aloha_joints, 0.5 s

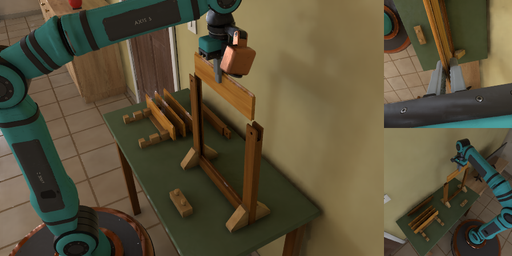R joints -10 -7 88 0 98 75, 568 90 1138, 0 1 -100, 91 42 0, 9. Base. Camera 464 -731 1585, 1 80 -60, 100 -6 -5
[-0.174, -0.115, 1.534, 0.005, 1.718, 1.317, 0.08, 0.000, 0.000, 0.000]

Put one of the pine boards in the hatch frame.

[-0.173, -0.134, 1.658, 0.005, 1.611, 1.316, 0.00, 0.000, 0.000, 0.000]
